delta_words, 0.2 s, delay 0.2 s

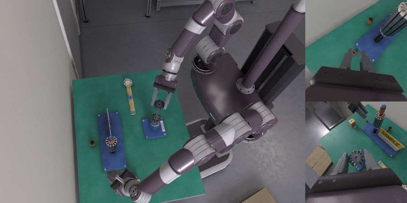R 109 1007 569, -22 73 -64, -95 0 32, 47. L -82 1160 288, -52 72 46, 66 -1 75, 27. Base. Camera 1225, 7 86 50, 100 -8 0

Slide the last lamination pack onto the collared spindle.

R left 6 near 20 tipaway 0 close 10 L right 0 B500500500
